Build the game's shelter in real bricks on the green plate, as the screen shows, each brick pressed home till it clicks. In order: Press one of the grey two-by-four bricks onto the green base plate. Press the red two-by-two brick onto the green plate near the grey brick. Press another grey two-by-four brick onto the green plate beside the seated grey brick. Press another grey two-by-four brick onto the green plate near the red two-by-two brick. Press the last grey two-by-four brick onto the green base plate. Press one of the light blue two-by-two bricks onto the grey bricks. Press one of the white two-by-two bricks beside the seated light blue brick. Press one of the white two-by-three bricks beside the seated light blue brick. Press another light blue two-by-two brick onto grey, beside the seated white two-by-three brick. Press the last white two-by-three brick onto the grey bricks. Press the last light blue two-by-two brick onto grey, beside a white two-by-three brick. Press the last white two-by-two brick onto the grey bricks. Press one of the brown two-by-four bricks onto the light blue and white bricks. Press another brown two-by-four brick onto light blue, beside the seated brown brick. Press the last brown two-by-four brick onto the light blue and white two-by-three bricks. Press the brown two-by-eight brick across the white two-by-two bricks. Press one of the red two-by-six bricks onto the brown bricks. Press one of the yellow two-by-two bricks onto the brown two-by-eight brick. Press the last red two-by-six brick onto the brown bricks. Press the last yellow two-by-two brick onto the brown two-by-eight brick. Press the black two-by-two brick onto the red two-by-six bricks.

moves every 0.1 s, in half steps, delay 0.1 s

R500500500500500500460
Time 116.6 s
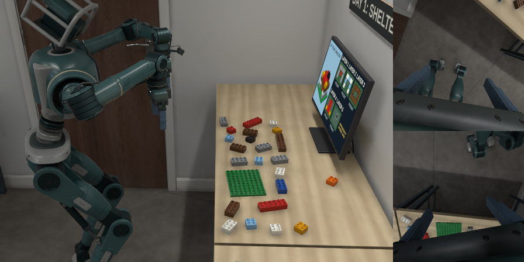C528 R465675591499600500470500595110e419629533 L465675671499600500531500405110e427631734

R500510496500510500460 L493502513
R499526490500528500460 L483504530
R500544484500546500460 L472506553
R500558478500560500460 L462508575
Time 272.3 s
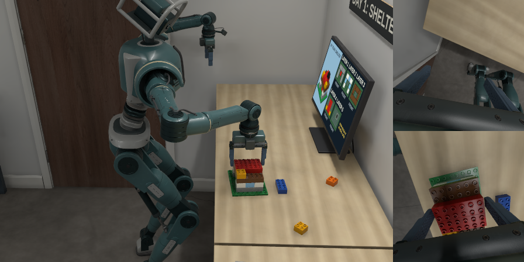C528 R544718587499600500600501505102e482655546 L514687786500600500513500401110e447651813

R505450493500502500500
R527454469500512500500
R552472442500522500460
R567488426502534500460
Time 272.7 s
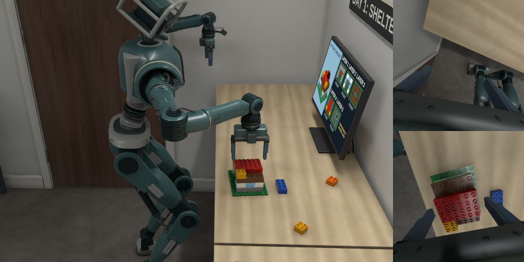C528 R548709582500600500600500499102e483655546 L514687786500600500513500401110e447651813

R570500422500542500460e535508508
R570508420500544500460
R570514422500544498462
R566532424498544498500
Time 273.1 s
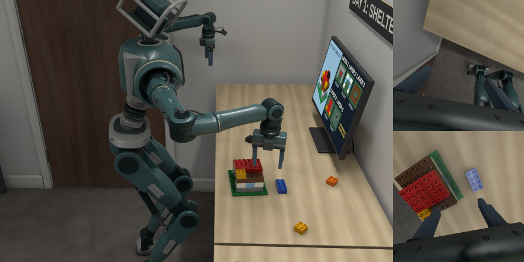C528 R563709565499600501595501469068e492658549 L514687786500600500513500401110e447651813

R563546429498546500500
R558556437498546500500
R551556446498544498500
R536544460498536498500
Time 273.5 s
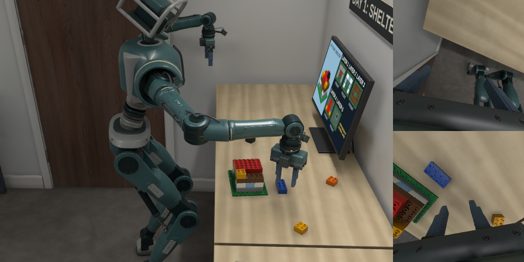C528 R575718553499600501582501443043e500662553 L514687786500600500513500401110e447651813

R525530471498528498500
R514516484498516498500
hold
hold
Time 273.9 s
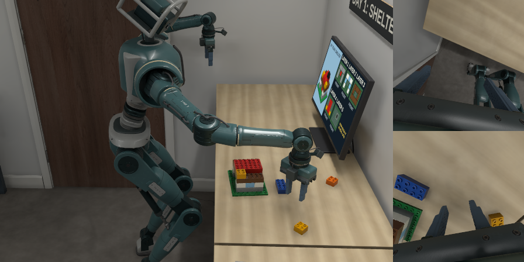C528 R581724546500600500568500427043e507665558 L514687786500600500513500401110e447651813

R498500500500500500500
hold
B499496500
B497489500
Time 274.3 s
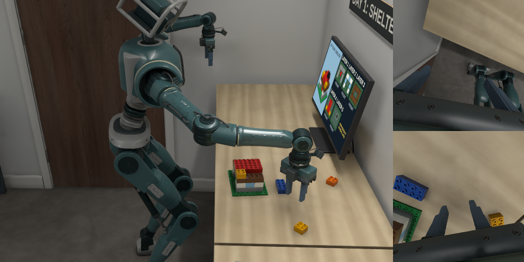C528 R581724546500600500568500426043e507665558 L514687786500600500513500401110e447651813

R500502498 B496482500
B496476500
B495471501
B494468501
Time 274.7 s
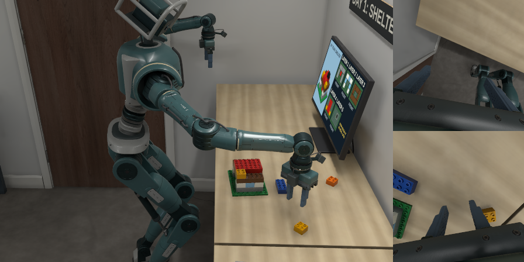C528 R580724537500600500568500426043e506665551 L514687778500600500513500401110e446651806

B493467501
B494468500
B495471500
B496475500
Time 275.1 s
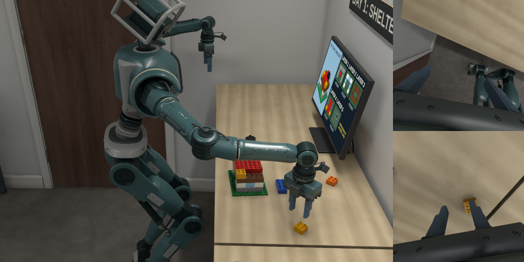C528 R580725523500600500568500427043e506665537 L512687763500600500513500401110e445651791

B496481500
B497489500
hold
hold
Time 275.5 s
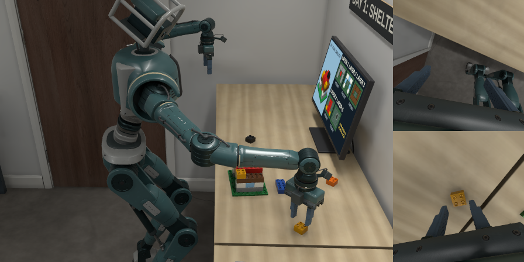C528 R579725516500600500568500427043e505665528 L512687756500600500513500401110e445651783

hold
hold
hold
hold
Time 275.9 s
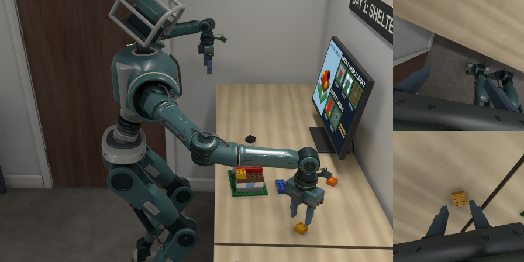C528 R579725517500600500568500427043e505665528 L512687757500600500513500401110e445651783

R504516500
R508534499500498500500
R506540501
R502534502
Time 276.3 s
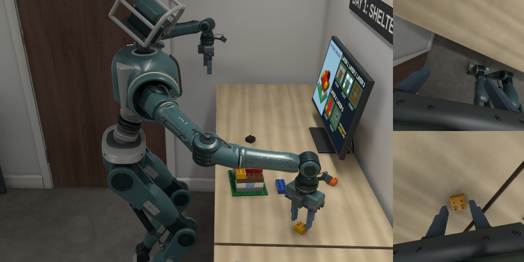C528 R580729516500600500569500427043e506667529 L512687757500600500513500401110e444651783

R500522500
R500512500
hold
hold
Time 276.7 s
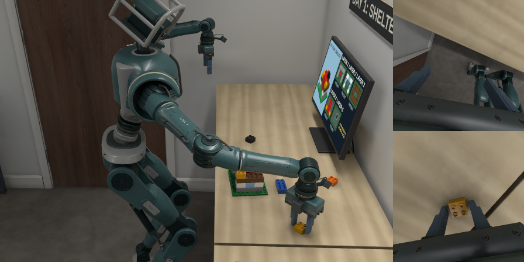C528 R580733517500600500569500427043e507668530 L512687757500600500513500401110e444651783

R502500500500500500460
R502500500500500500460
R500500500500500500460
hold
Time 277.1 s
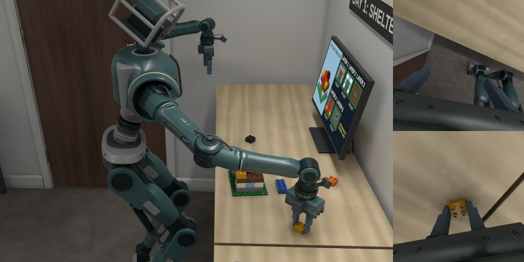C528 R580733517500600500569500427031e507669530 L512687757500600500513500401110e444651783

hold
hold
R500496500
R498472502
R495448511500498500500
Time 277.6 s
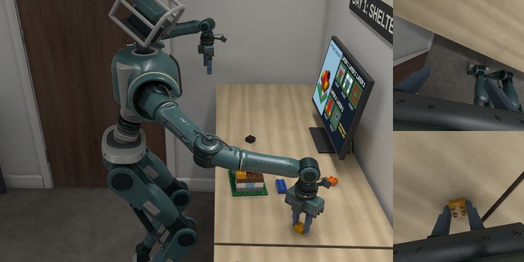C528 R580731517500600500569500427030e507668530 L512687757500600500513500401110e444651783

R480442536500492500500
R463450564500486500500
R452460580500480500500
R451466586500474502500
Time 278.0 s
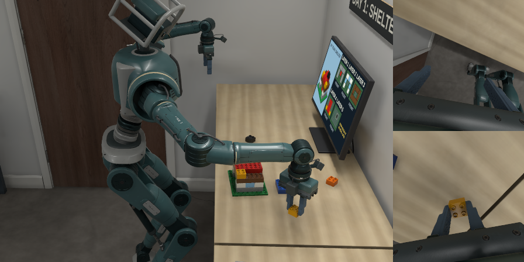C528 R573720528501600499575499434030e498663524 L512687757500600500513500401110e445651783

R451470590502472502500
R449470590502472502500
R449470590500472502500
R449470590500472502500
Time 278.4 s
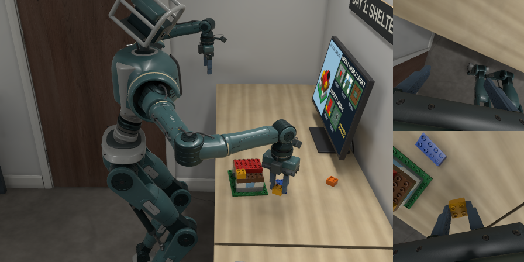C528 R562713548500600499587500451030e492660520 L512687757500600500513500401110e445651783

R451472590502472500500
R450474592502472500500
R450478592500472502500
R450484592500472502500
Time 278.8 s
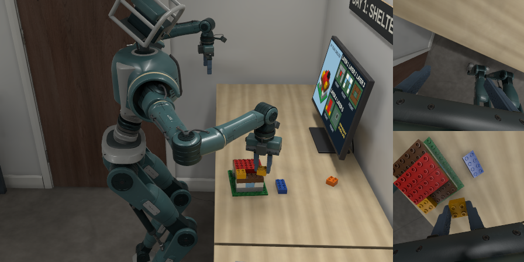C528 R551708567500600500596500471030e493660521 L512687757500600500513500401110e445651783

R450488594500472500500
R450492592500472500500
R451498588502472502500e539512522
R458506577502474502500e539510524
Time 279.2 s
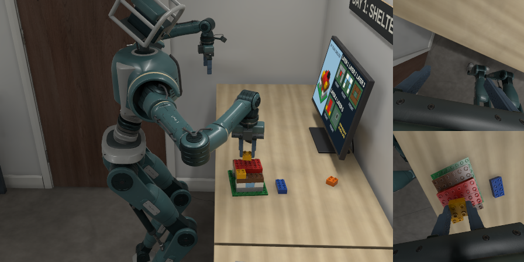C528 R542706584501600499599499489030e498662523 L512687757500600500513500401110e445651783

R470516556500478500500
R481520532500482500500
R492514515500490502500
R498506504
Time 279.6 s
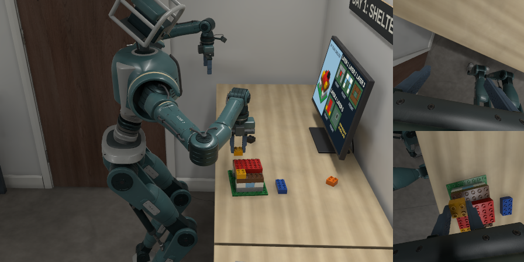C528 R535709595500600500600500505030e504665527 L512687757500600500513500401110e444651783

hold
hold
R500516498
R500530498
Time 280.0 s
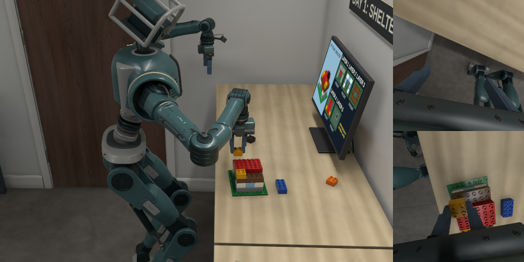C528 R536709595500600500600500505030e504665528 L512687757500600500513500401110e444651783

R500530496
R502522496
R502518498
R500514500
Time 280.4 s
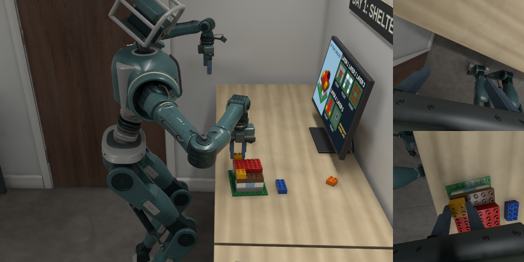C528 R536716594499600500600501505030e503667527 L512687757500600500513500401110e444651783

R500514500
R500518500
R500522500
R500524500500498500500
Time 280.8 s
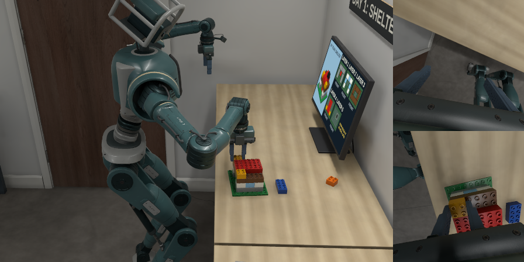C528 R536717594500600500600500505030e503667527 L512687757500600500513500401110e444651783

hold
R500524500
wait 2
R500516500
R500508500
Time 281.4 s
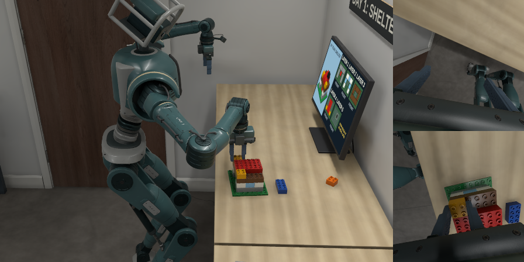C528 R536717594500600500600500505030e502668527 L512687757500600500513500401110e444651783

R500504500
R500502500500500502510
R500500500500500500508
hold
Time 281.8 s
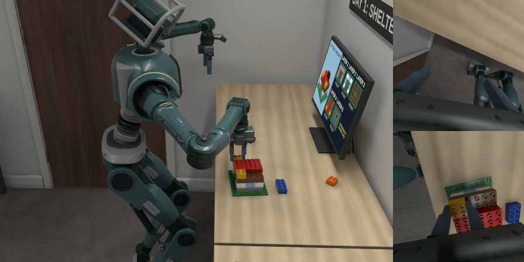C528 R536717594500600500600500505035e502668527 L512687757500600500513500401110e444651783

hold
R500496500
R500472502
R503450512
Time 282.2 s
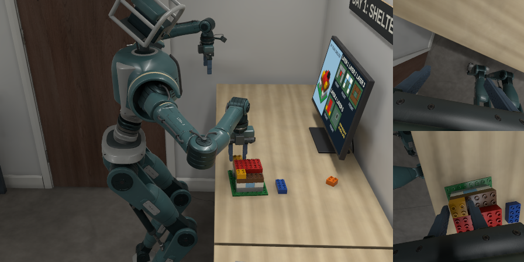C528 R536715594500600500600500505038e503667527 L512687757500600500513500401110e444651783

R513458545500492500500
R524480578500484502505
R531500597500476502500
R531512601500470500500
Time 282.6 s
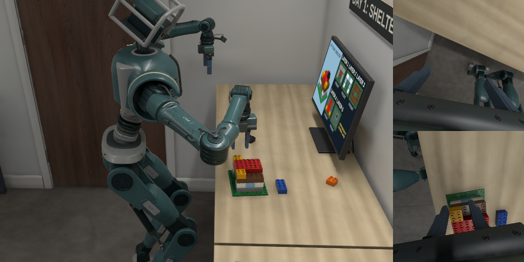C528 R540710609499600500599501516043e517670539 L512687757500600500513500401110e444651783

R529518603500468500500e570504585
R531520603502468500500e561490584
R533520601502470498500e554492591
R533522601500470498500e544504594
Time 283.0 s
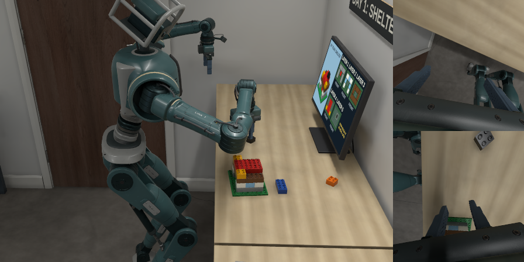C528 R547714631500600500592501539043e530670558 L512687757500600500513500401110e445651783

R531522601500468500500
R531524601502468500500
R528526594502468500500
R525530582502468500500
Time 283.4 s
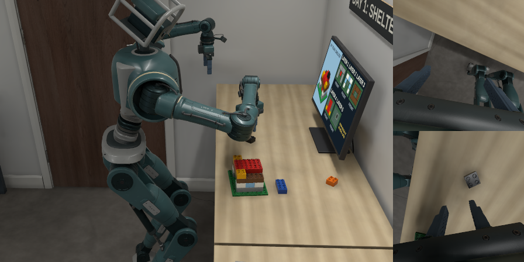C528 R553719652499600499580501560043e537671579 L512687757500600500513500401110e444651783

R520532558502474498500
R512530533502480498500
R505518513
R502508504500496500500
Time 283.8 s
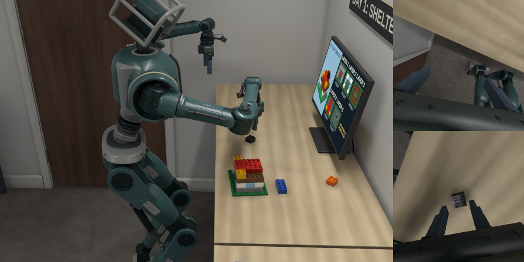C528 R556724661500600500571500571043e537673588 L512687757500600500513500401110e444651783

hold
R500500498
hold
hold
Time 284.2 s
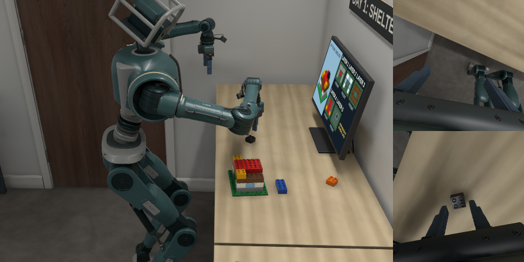C528 R556725661500600500570500571043e537673588 L512687757500600500513500401110e444651783

R500516498
R502532498500498500500
R502538498
R500534500
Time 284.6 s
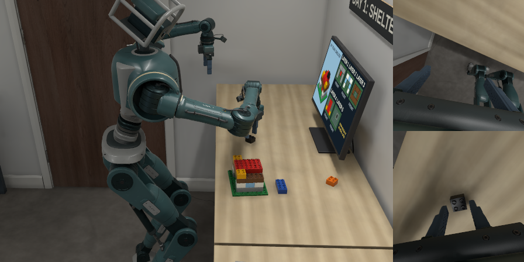C528 R556730661500600500569500572043e537675588 L512687757500600500513500401110e444651783

R500524500
R500512500
hold
hold
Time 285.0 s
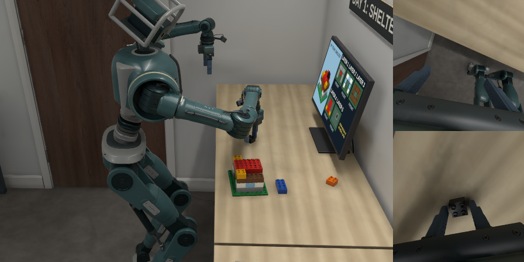C528 R556733661500600500569500572043e536676588 L512687757500600500513500401110e444651783

R500500500500500500460
R500500500500500500460
R500500500500500500460
R500500500500500500465
hold
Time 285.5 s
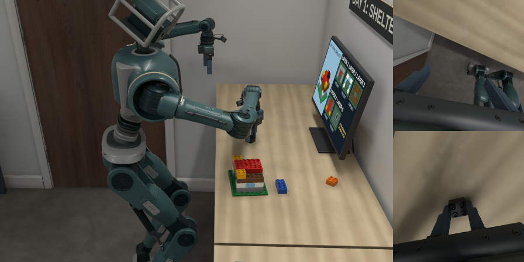C528 R556733661500600500569500572031e536676588 L512687757500600500513500401110e444651783

hold
R500496498
R500472496
R499448488500502500500
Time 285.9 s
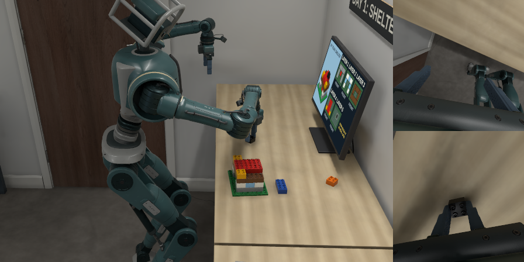C528 R556731660500600500569500572030e537675587 L512687757500600500513500401110e444651783

R495442456500508500500
R492450422500514500500
R491460402500520500500
R491468396500526502500
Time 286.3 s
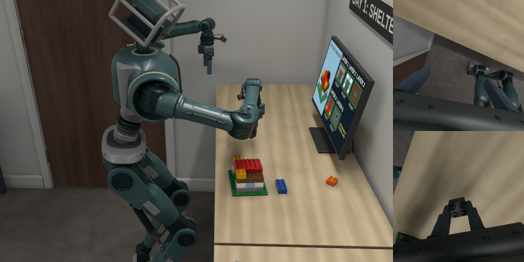C528 R555720646501600500576499565030e536671573 L512687756500600500513500401110e444651783

R489470395500528502500
R489470395500528500500
R488470393498528500500
R488470393498528502500
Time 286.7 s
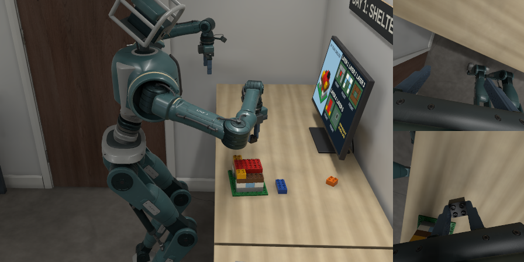C528 R552713623500600500588499547030e528668552 L512687757500600500513500401110e444651783

R491472394500526502500
R491472394500526500500
R489474395500528500500
R489478395498528500500
